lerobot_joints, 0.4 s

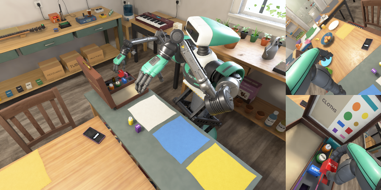R joints -35 77 53 113 83 -62 2, 472 -433 919, 1 0 -100, 98 19 1, 31, tips 15 23 124, 24 69 125, 7 69 125, -10 42 56, -22 41 51. L joints 115 33 -48 86 67 -115 40, 534 174 1244, 0 -1 -100, -100 0 0, 96, tips 15 12 123, 21 -106 124, 4 -106 125, -13 -107 122, -28 -104 102. Torso joints 191. Base. Camera 807 680 1717, -31 -66 -68, -89 46 -4
{"right_j1.pos": -34.9, "right_j2.pos": 77.4, "right_j3.pos": 53.0, "right_j4.pos": 112.9, "right_j5.pos": 83.0, "right_j6.pos": -61.9, "right_j7.pos": 2.2, "right_grip.pos": 33, "right_thumb_x.pos": 15.0, "right_thumb_y.pos": 22.8, "right_thumb_z.pos": 124.1, "right_index_x.pos": 24.0, "right_index_y.pos": 69.0, "right_index_z.pos": 125.5, "right_middle_x.pos": 6.8, "right_middle_y.pos": 69.2, "right_middle_z.pos": 125.2, "right_ring_x.pos": -10.0, "right_ring_y.pos": 42.1, "right_ring_z.pos": 56.3, "right_little_x.pos": -21.8, "right_little_y.pos": 41.5, "right_little_z.pos": 51.2, "left_j1.pos": 115.0, "left_j2.pos": 33.2, "left_j3.pos": -48.2, "left_j4.pos": 85.7, "left_j5.pos": 66.7, "left_j6.pos": -115.1, "left_j7.pos": 40.1, "left_grip.pos": 100, "left_thumb_x.pos": 15.1, "left_thumb_y.pos": 12.0, "left_thumb_z.pos": 123.1, "left_index_x.pos": 21.1, "left_index_y.pos": -105.7, "left_index_z.pos": 124.2, "left_middle_x.pos": 4.0, "left_middle_y.pos": -106.2, "left_middle_z.pos": 125.3, "left_ring_x.pos": -12.5, "left_ring_y.pos": -106.9, "left_ring_z.pos": 121.5, "left_little_x.pos": -28.1, "left_little_y.pos": -104.4, "left_little_z.pos": 102.2, "t1.pos": 191.3, "forward.pos": 0.0, "left.pos": 0.0, "turn_left.pos": 0.0}

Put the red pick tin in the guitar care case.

{"right_j1.pos": -34.4, "right_j2.pos": 74.3, "right_j3.pos": 48.9, "right_j4.pos": 105.9, "right_j5.pos": 84.8, "right_j6.pos": -58.3, "right_j7.pos": -8.1, "right_grip.pos": 17, "right_thumb_x.pos": 16.1, "right_thumb_y.pos": 35.5, "right_thumb_z.pos": 121.4, "right_index_x.pos": 23.0, "right_index_y.pos": 61.7, "right_index_z.pos": 123.9, "right_middle_x.pos": 6.5, "right_middle_y.pos": 62.8, "right_middle_z.pos": 123.3, "right_ring_x.pos": -10.4, "right_ring_y.pos": 41.6, "right_ring_z.pos": 56.9, "right_little_x.pos": -21.1, "right_little_y.pos": 40.7, "right_little_z.pos": 51.8, "left_j1.pos": 114.8, "left_j2.pos": 33.3, "left_j3.pos": -48.2, "left_j4.pos": 85.7, "left_j5.pos": 66.7, "left_j6.pos": -115.0, "left_j7.pos": 40.1, "left_grip.pos": 100, "left_thumb_x.pos": 15.1, "left_thumb_y.pos": 12.0, "left_thumb_z.pos": 123.1, "left_index_x.pos": 21.1, "left_index_y.pos": -105.7, "left_index_z.pos": 124.2, "left_middle_x.pos": 4.0, "left_middle_y.pos": -106.2, "left_middle_z.pos": 125.3, "left_ring_x.pos": -12.5, "left_ring_y.pos": -106.9, "left_ring_z.pos": 121.5, "left_little_x.pos": -28.1, "left_little_y.pos": -104.4, "left_little_z.pos": 102.2, "t1.pos": 192.1, "forward.pos": 0.0, "left.pos": -0.1, "turn_left.pos": 0.0}
